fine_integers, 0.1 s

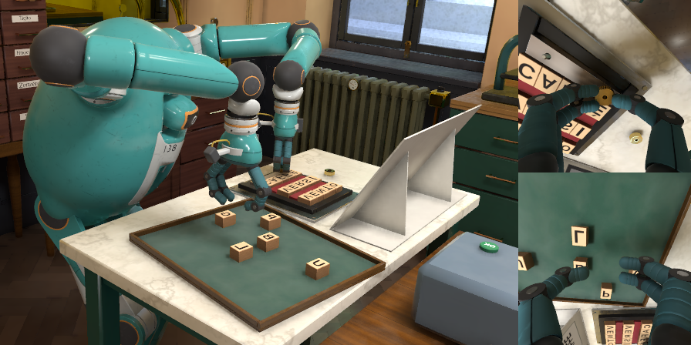R 418 -355 84, 0 0 -100, -92 39 0, 38, tips 0 -28 129, 12 26 131, -12 26 131. L 418 21 32, 0 1 -100, -17 98 1, 15, tips 0 18 129, 12 -15 131, -12 -14 131. Base. Camera 705 -1323 523, -23 91 -34, 96 27 6
41845,-35491,8363,-17306,26208,-45,3778,0,-2840,12912,1152,2648,13098,-1152,2648,13114,41803,2077,3206,-2754,31265,126,1522,0,1793,12855,1152,-1513,13131,-1151,-1367,13108,0,0,0

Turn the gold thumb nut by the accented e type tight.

41832,-35488,8384,-17304,26206,-49,3781,0,-2833,12914,1152,2648,13108,-1151,2658,13105,41603,2093,3256,-3095,31235,127,23,0,1393,12705,1152,-1063,12931,-1151,-967,12908,-1,5,-1
